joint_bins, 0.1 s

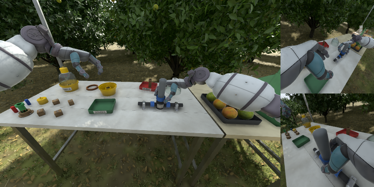R joints 110 55 -69 94 112 -53 16, 799 -154 82, -29 59 -75, 89 45 0, 67, tips 21 14 153, 34 101 155, 9 102 154. L joints 113 54 -50 87 117 -78 15, 773 234 258, -37 -57 -74, -84 54 1, 60, tips 21 -18 153, 34 -98 154, 9 -98 154. Torso joints 268. Base. Head -1 30. Camera 271 -3 421, 86 -2 -51, -3 -100 0

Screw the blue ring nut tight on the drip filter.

131 115 130 108 138 100 100 144 128 128 128 128 128 128 128 128 128 128 128 128 128 128 128 128 128 128 128 128 128 128 128 128 128 128 128 128 128 128 128 128
